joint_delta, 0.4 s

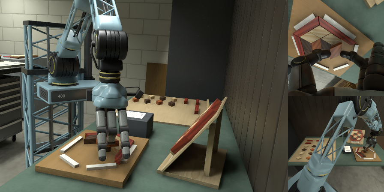R joints 0 39 -17 87 14 56 1, 786 -144 71, -1 1 -100, 93 -38 -1, 26, tips 0 -27 158, 30 115 165, 0 22 160, -30 109 169. Torso joints 454. Base. Camera 1388 -508 361, -76 62 -21, 62 78 6

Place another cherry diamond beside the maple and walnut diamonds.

R499501500505501491501485t500502499i500500500m500496499r500500500 B500500500
